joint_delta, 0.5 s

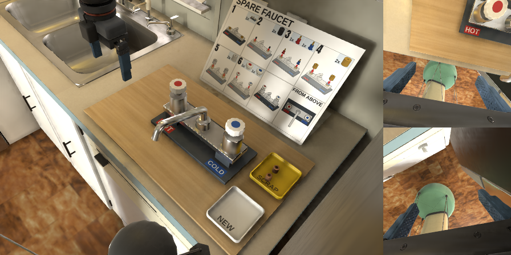R joints -7 27 -11 132 28 -115 29, 468 -275 981, 0 0 -100, 0 -100 0, 110. L joints 100 48 -116 127 -96 71 -88, 593 164 1165, 0 0 -100, 22 -98 0, 110. Torso joints 943. Base. Camera 451 -398 1575, 37 54 -75, 85 -53 3

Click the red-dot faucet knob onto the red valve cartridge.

done
